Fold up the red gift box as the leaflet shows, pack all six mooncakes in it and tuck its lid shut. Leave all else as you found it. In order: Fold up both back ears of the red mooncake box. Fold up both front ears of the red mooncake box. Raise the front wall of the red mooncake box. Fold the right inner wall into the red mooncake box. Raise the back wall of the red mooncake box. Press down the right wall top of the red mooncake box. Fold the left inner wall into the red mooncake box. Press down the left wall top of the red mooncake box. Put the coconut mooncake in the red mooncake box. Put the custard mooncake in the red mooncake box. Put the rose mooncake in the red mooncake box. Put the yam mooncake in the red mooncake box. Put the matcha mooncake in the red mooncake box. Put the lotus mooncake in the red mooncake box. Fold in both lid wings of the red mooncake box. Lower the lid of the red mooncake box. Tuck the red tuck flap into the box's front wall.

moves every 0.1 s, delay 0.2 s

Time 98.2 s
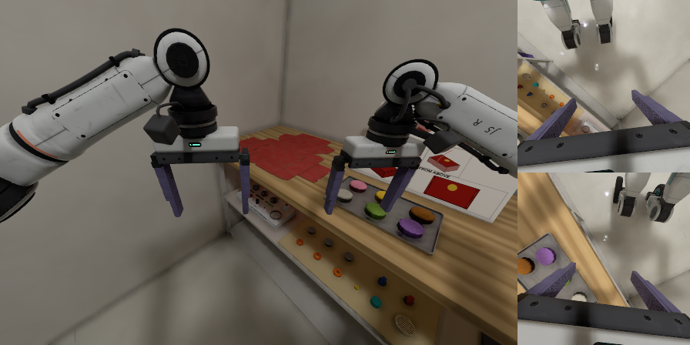C532 R556574324500600500400500494128e610539283 L474567316500600500400500494128e411532290 E497532

hold
R500498500 L500498500
R500494500e500494500 L500494500e500494500
R500489500e500488500 L500488500e500488500
R500483500e500483500 L500483500e500483500
R500479500e500480500 L500479500e500480500
R500474500e499477501 L500474500e501476500
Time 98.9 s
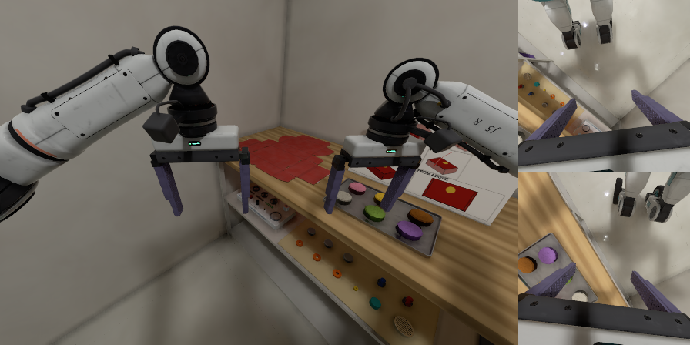C532 R556573324500600500400500494128e610539283 L474566316500600500400500494128e411533290 E497532

R500475500e499477501 L500475500e501476500
R500478500e500478500 L500478500e500478500
R500478500e500478500 L500479500e500479500
R500478500e500478500 L500478500e500479500
R500479500e500479500 L500478500e500479500
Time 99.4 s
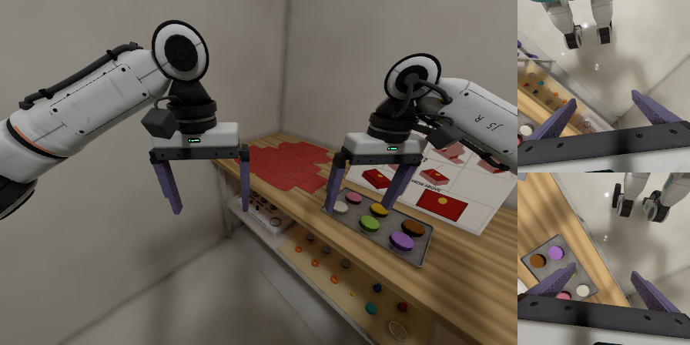C532 R556572324500600500400500494128e609539283 L474565316500600500400500494128e411532290 E497532

R500481500e500480500 L500481500e500479500
R500481500e500480500 L500481500e500480500
R500480500e500480500 L500480500e500480500
R500479500e500480500 L500479500e500480500
R500480500e500480500 L500480500e500480500
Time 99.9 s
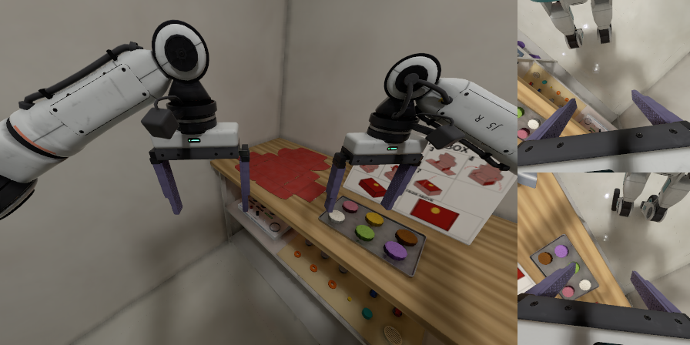C532 R556572324500600500400500494128e609539283 L474565316500600500400500494128e411532290 E497532

R500481500e500480500 L500481500e500481500
R500481500e500481500 L500482500e500481500
R500481500e500481500 L500482500e500481500
R500481500e500481500 L500481500e500481500
R500482500e500482500 L500482500e500482500
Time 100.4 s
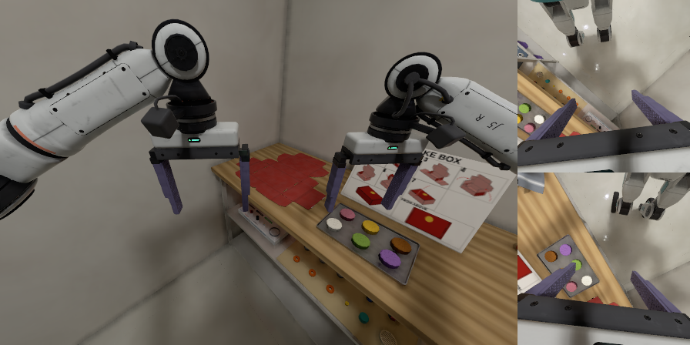C532 R556572324500600500400500494128e609538283 L474565316500600500400500494128e411531290 E497532

R500486500e501484499 L500485500e499484500
R500491500e502487499 L500491500e498488500
hold
hold
hold
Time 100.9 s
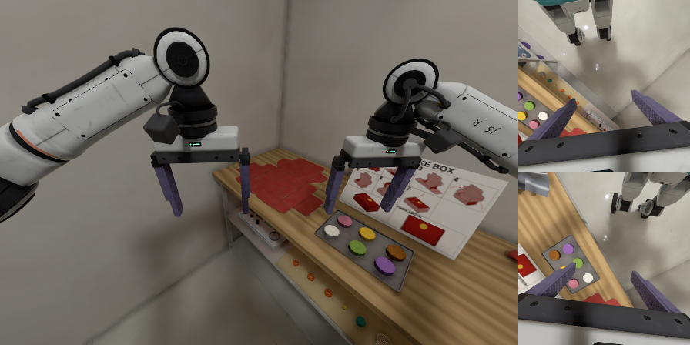C532 R556574324500600500400500495128e610539283 L474567316500600500400500494128e411533290 E497532

hold
hold
L500499500 B501500501
B504500507
B510500518
B517500530
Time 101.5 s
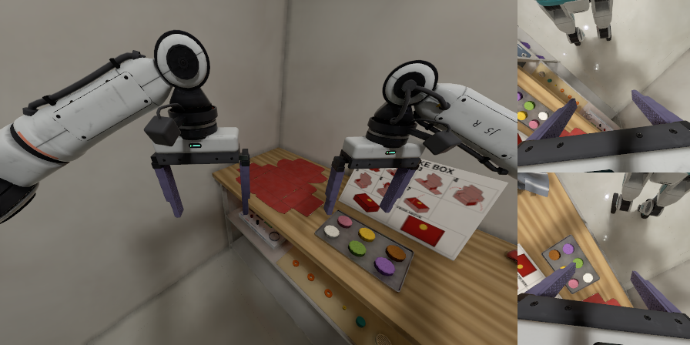C532 R556574324500600500400500495128e610539283 L474567316500600500400500494128e411532290 E497532

R499500502 B524501541
R499500502 L499500501 B530502552
R498500501 L498500500 B535502560
B539502567
B541503572
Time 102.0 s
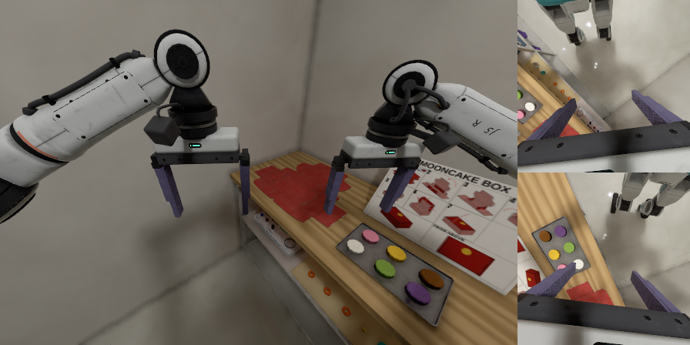C532 R556574324500600500400500495128e608539287 L473567316500600500400500494128e409532290 E497532

B543503576
B544503577
B544503576
B542503574
B539503569
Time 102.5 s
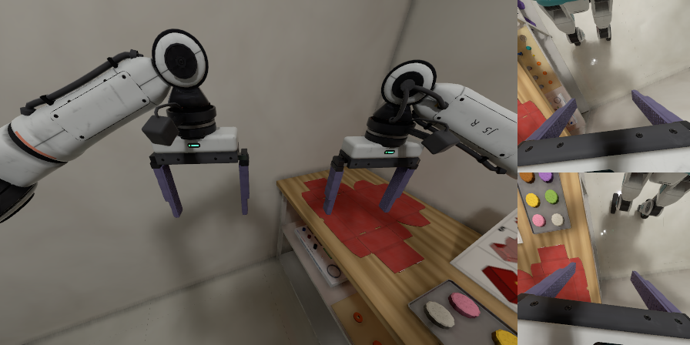C532 R556574324500600500400500495128e607539289 L473567315500600500400500494128e408532289 E497532

B536502563
B531502555
B526501545
B520501534
B513500523
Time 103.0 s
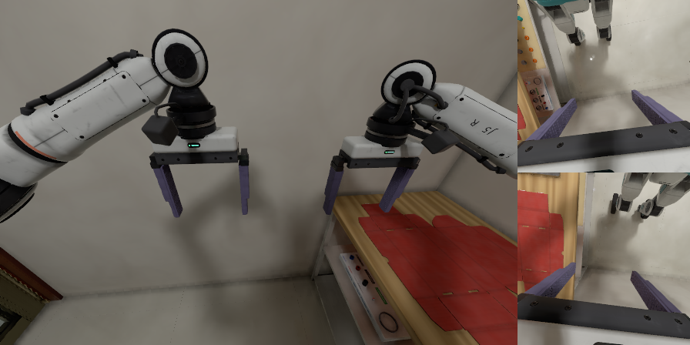C532 R556574324500600500400500494128e609539283 L473567315500600500400500494128e411532289 E497532

R501500499 L501500500 B506500511
R502500498 L502499500 B502500500
L502499499 B502500492
B505500484
R500500501 B508500477
